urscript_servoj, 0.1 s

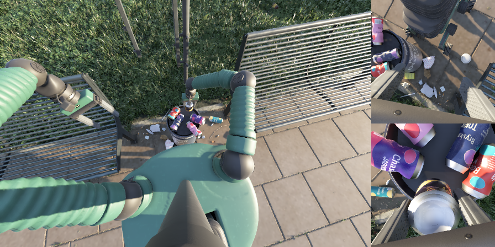R joints 30 75 47 88 -67 48 53, 542 -176 654, 1 2 -100, 17 99 2, 67. L joints 66 23 59 101 -7 81 8, 395 267 997, -20 -24 -95, -25 95 -19, 90. Torso joints 551. Base. Camera 87 -15 1512, 35 -10 -93, -28 -96 0
servoj([0.5209, 1.3081, 0.8185, 1.5323, -1.1743, 0.8398, 0.9263]) # right
rq_move(100) # right
servoj([1.1495, 0.3997, 1.0281, 1.7547, -0.1259, 1.4097, 0.1469]) # left
rq_move(46) # left
set_torso([0.551])
set_base([0.000, 0.000, 0.0000])

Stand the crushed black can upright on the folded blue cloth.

servoj([0.6549, 1.2549, 0.9321, 1.6311, -1.0643, 0.8197, 0.8153]) # right
rq_move(108) # right
servoj([1.0488, 0.5666, 0.9561, 1.6814, -0.0513, 1.4647, 0.3112]) # left
